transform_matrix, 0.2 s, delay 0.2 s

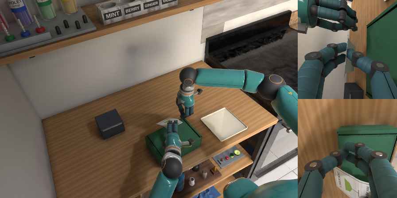R 578 -88 1019, 9 1 -100, -100 -1 -9, 0, tips 0 -6 145, 12 3 146, -12 3 146. L 527 -2 1042, 80 -57 -20, -25 -1 -97, 0, tips 0 5 145, 12 -7 146, -12 -7 146. Base. Camera -3 349 1799, 66 -31 -68, -49 -87 -8
right matrix: 0.015 -0.996 0.092 0.578 -1.000 -0.014 0.012 -0.088 -0.011 -0.092 -0.996 1.019; gripper: 0.000; thumb: 0.000 -0.006 0.145; index: 0.012 0.003 0.146; middle: -0.012 0.003 0.146
left matrix: -0.550 -0.253 0.796 0.527 -0.821 -0.010 -0.570 -0.002 0.152 -0.967 -0.202 1.042; gripper: 0.000; thumb: 0.000 0.005 0.145; index: 0.012 -0.007 0.146; middle: -0.012 -0.007 0.146
base: 0.000 0.000 0.000

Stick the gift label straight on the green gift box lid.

right matrix: 0.015 -0.996 0.092 0.578 -1.000 -0.013 0.013 -0.085 -0.011 -0.092 -0.996 1.018; thumb: 0.000 -0.005 0.144; index: 0.012 0.002 0.145; middle: -0.012 0.001 0.146
left matrix: -0.579 -0.253 0.775 0.516 -0.801 -0.001 -0.599 -0.002 0.152 -0.967 -0.202 1.030; thumb: 0.000 -0.015 0.134; index: 0.012 0.009 0.137; middle: -0.012 0.008 0.138
